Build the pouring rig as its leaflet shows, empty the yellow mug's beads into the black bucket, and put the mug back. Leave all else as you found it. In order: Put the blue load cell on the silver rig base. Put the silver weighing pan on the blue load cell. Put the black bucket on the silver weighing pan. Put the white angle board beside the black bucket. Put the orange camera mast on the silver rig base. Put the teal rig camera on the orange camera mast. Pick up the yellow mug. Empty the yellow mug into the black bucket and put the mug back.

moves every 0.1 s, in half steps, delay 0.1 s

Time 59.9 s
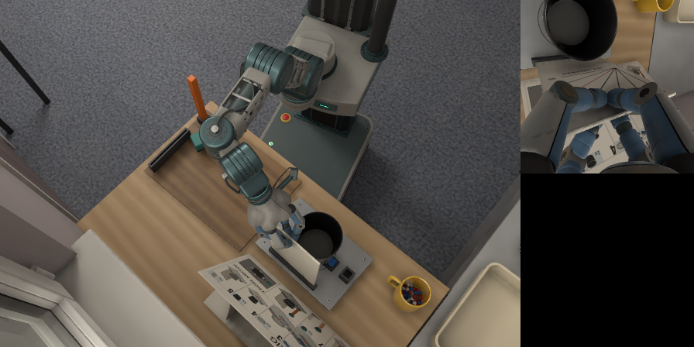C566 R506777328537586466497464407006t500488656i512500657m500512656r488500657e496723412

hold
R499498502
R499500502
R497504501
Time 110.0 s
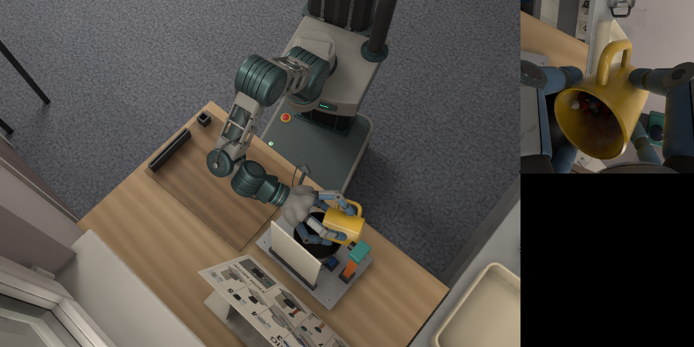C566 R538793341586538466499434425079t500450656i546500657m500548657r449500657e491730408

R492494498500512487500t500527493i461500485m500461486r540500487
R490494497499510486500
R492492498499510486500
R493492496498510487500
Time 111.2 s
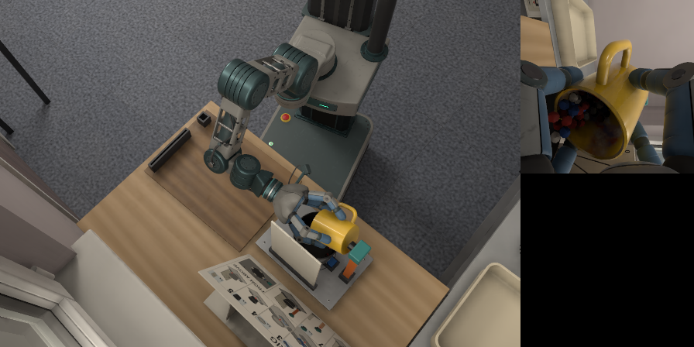C566 R532789337582512445464436432079t500450656i546500657m500548657r449500657e481733408

R488490498496512486500e471514512
R488490498495510488500e476516515
R491490500497508489500e483516516
hold
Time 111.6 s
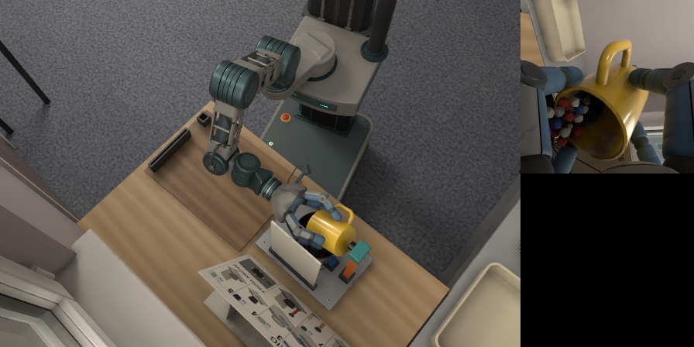C566 R530787336579503438453438437079t500450656i546500657m500548657r449500657e475736410

R499496502499502497500
R500498500498500499500
hold
hold
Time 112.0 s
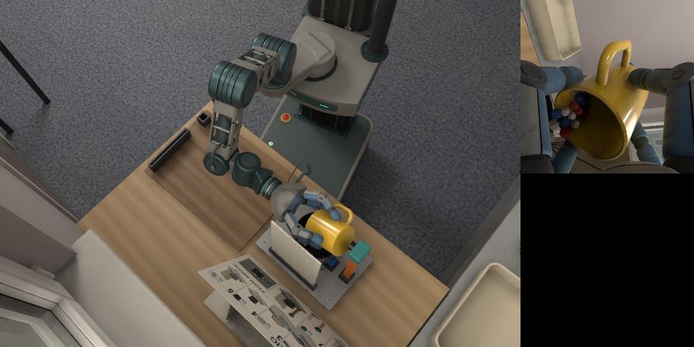C566 R530786336578501437451439438079t500450656i546500657m500548657r449500657e474738412

hold
hold
hold
hold
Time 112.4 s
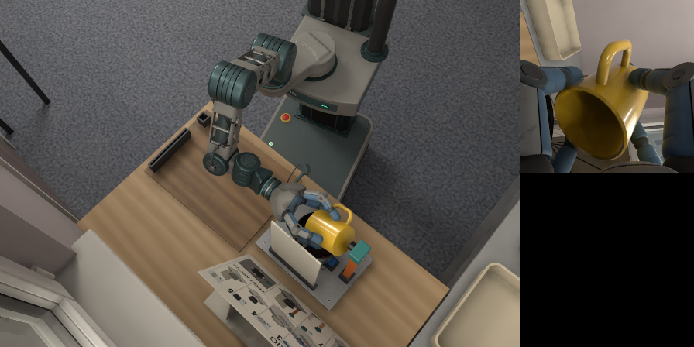C566 R530786336578501437451439438079t500450656i546500657m500548657r449500657e474738411

hold
hold
hold
hold
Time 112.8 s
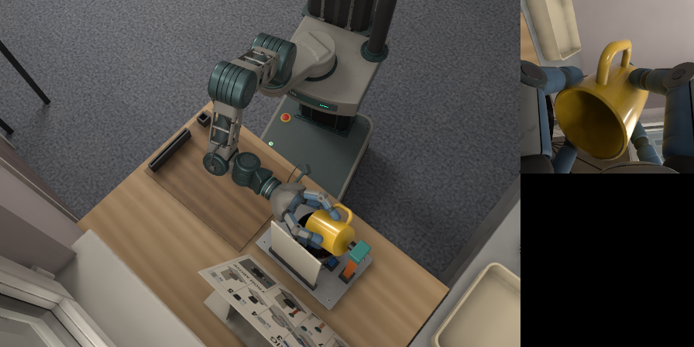C566 R530786336578501437451439438079t500450656i546500657m500548657r449500657e474738411

hold
hold
hold
hold
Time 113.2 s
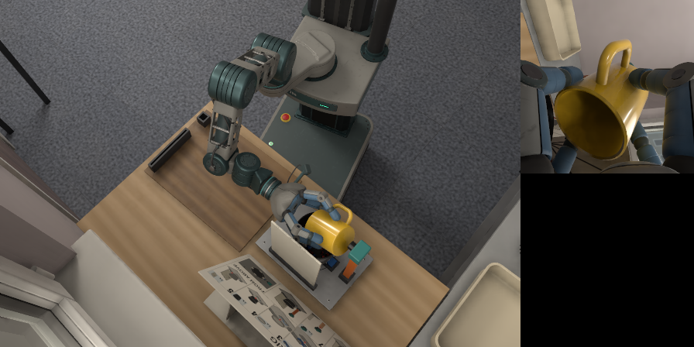C566 R530786336578501437451439438079t500450656i546500657m500548657r449500657e474738411

hold
R505504503502496505500
R513508505504490514500
R519512508508482520500
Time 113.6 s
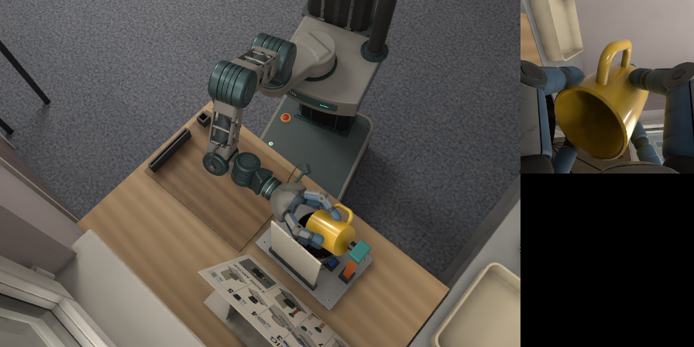C566 R530787337579504439454438437079t500450656i546500657m500548657r449500657e474737412

R521516511508478524500
R520518513507476529500
R520516513505476530500
R519512510504476531500
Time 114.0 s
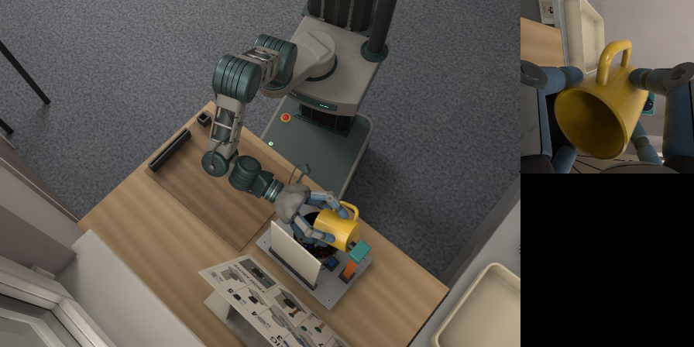C566 R535791339585522453477435428079t500450656i546500657m500548657r449500657e477734413

R518510509502474530500
R519506508500474530500
R517502507498474529500
R516498504498474529500
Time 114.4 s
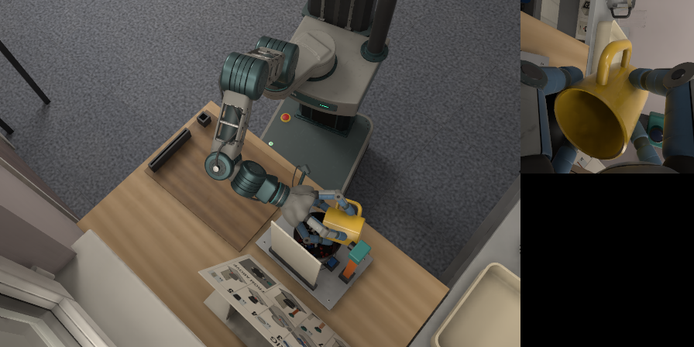C566 R539794341585541469505434425079t500450656i546500657m500548657r449500657e482731413

R519494503494476528500
R531492510486482527500
R544490519477488526500
R550490526474492527500
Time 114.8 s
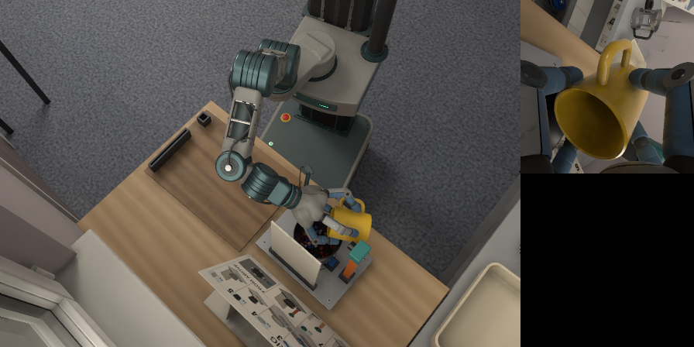C566 R544793343580556478529432432079t500450656i546500657m500548657r449500657e488728413

R549492528475492530500
R547496527477490531500
R549500523479488532500
R549508515481488531500
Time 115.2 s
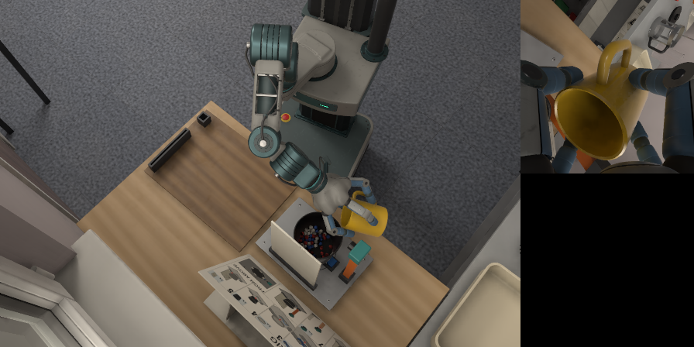C566 R554793348568568472548430448079t500450656i546500657m500548657r449500657e498718424

R550516504483486532500
R550522490485486533500
R551526481485486533500
R551530473485484533500
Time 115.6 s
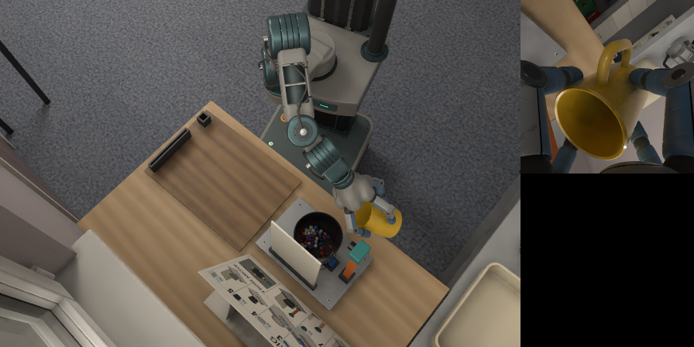C566 R564797348554578469568438462079t500450656i546500657m500548657r449500657e507715428

R548532464487484534500
R546534456487484534500
R542534454487484534500
R539532453488484535500
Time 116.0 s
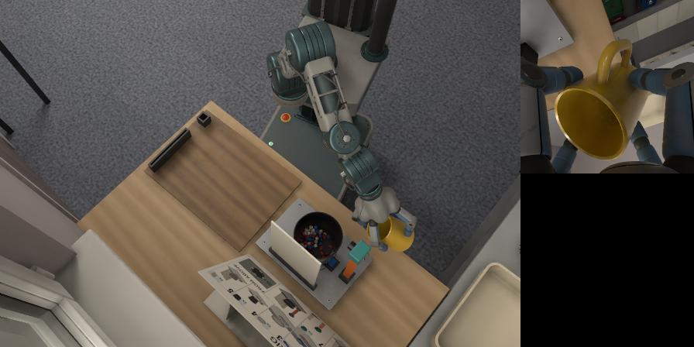C566 R573805340538586467585454476079t500450656i546500657m500548657r449500657e519717422

R536528449488484535500
R533526445491484534500
R530526443491482534500
R528526442493482535500
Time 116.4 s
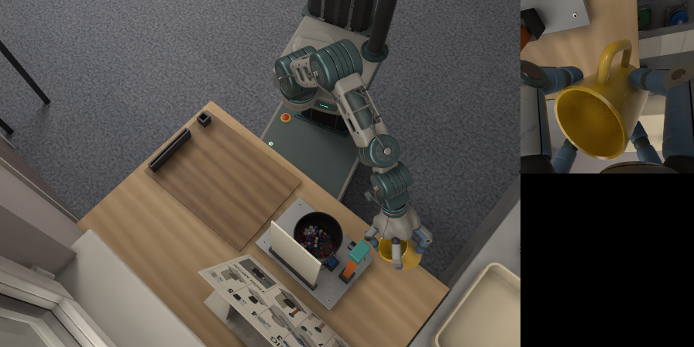C566 R580811329520591465596475490079t500450656i546500657m500548657r449500657e534723413

R529528441493482535500
R531528442494482533500
R530530443496482534500
R527532444496482534500
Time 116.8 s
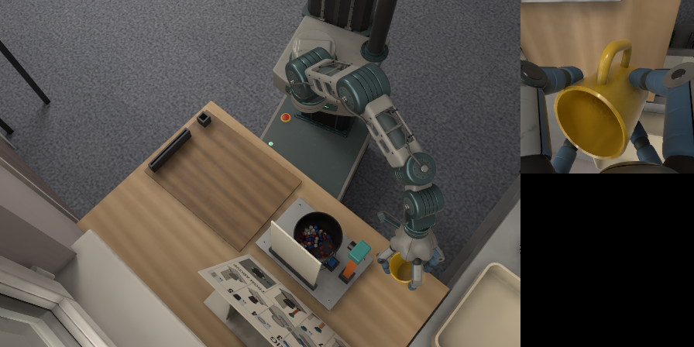C566 R586817317503593463600499505079t500450656i546500657m500548657r449500657e550733403

R527536449497482535500
R521542459497484535500
R517548473498484533500
R509550487498488526500
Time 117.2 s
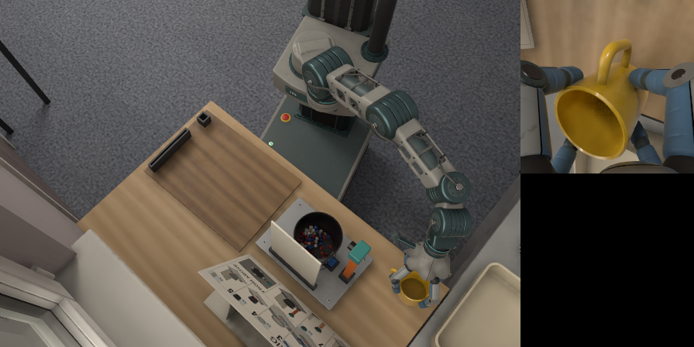C566 R591825308485591462596523518079t500450656i546500657m500548657r449500657e569750396

R503548495498492517500
R497538496498498508500
R496530498
R500516500
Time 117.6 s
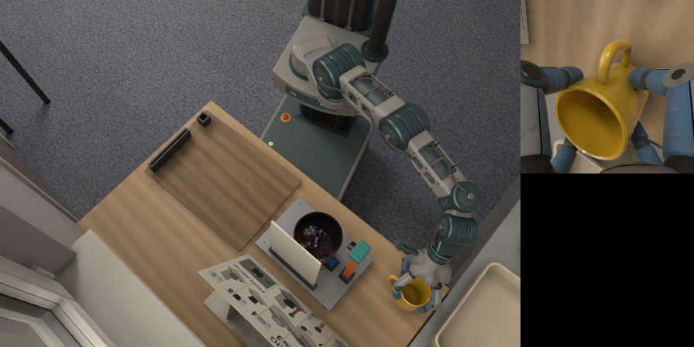C566 R591834307478589461592533522079t500450656i546500657m500548657r449500657e579762395

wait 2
R498504499t500520496i470500490m500469491r531500492
Rt500507499i489500498m500489498r511500498
Rt500499500i501500500m500501500r499500500
Rt500497500i503500500m500503500r497500500
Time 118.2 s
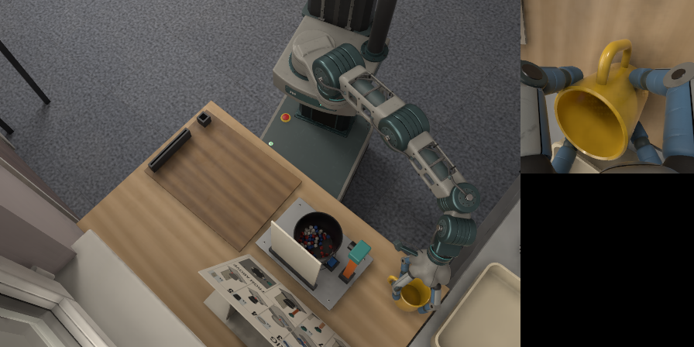C566 R591835307478589460592533522080t500449656i547500657m500549657r448500657e579763394

Rt500496500i505500500m500505500r496500500
Rt500483500i520500500m500518500r483500500
Rt500485501i520500500m500518500
Rt500490501i514500500m500512500r490500501
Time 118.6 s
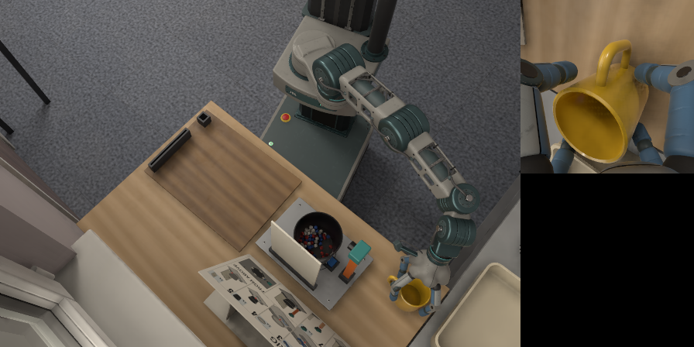C566 R591836307478589460592533522103t500438657i559500658m500560658r438500657e579764394

Ri504500500
hold
Rr501500500
R500496500
R500490500
R500470500
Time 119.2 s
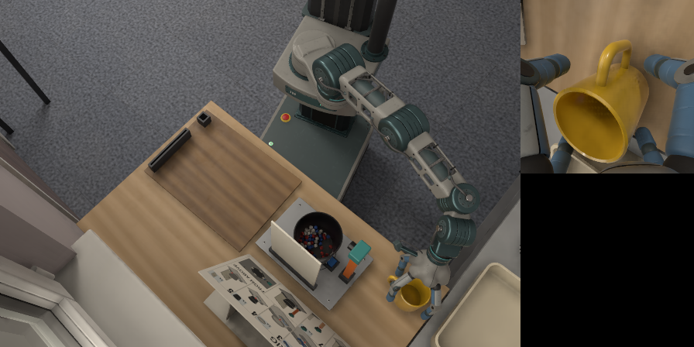C566 R591835307477589460592533522116t500432658i567500658m500567657r432500658e579764394

R500446500
R503424504e531500510
R501428507e531506514
R502458510e520506509
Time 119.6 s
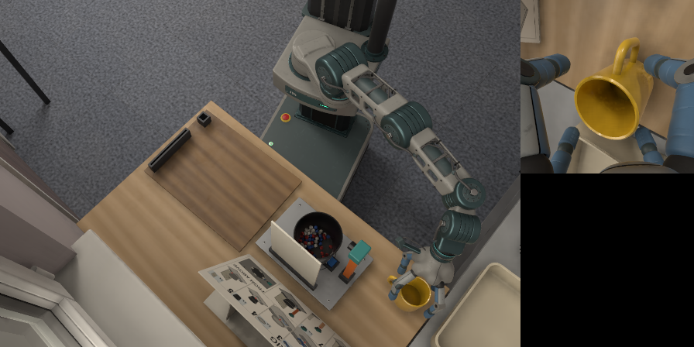C566 R591825306478589460592533522116t500432658i567500658m500567657r433500658e581762396

hold
hold
hold
hold
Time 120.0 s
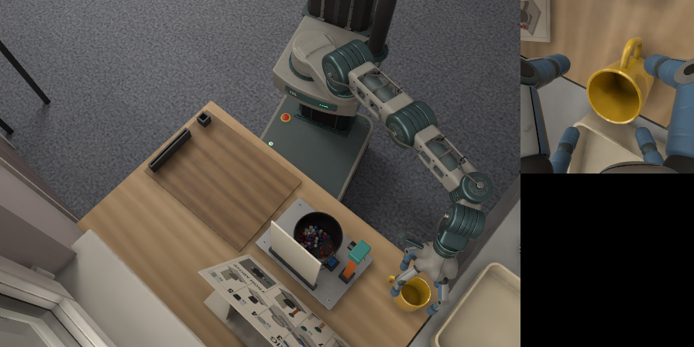C566 R591820307478589460592533522116t500432658i567500658m500567657r433500658e583763397

hold
R496486503500498500500e482440509
R495478513500498496500e467392519
R492472523500498491500e463396523
